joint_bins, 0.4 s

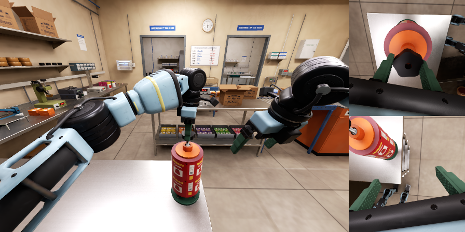R joints 135 44 -100 110 -74 78 -137, 444 -159 366, 32 17 -93, 40 -92 -4, 110. L joints 113 4 -81 54 95 -106 -41, 539 31 330, 0 1 -100, -100 5 0, 50. Torso joints 510. Base. Camera 115 16 590, 90 15 -40, 17 -99 0

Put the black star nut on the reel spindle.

128 128 128 128 128 128 128 255 123 129 127 131 126 131 129 92 128 128 128 128
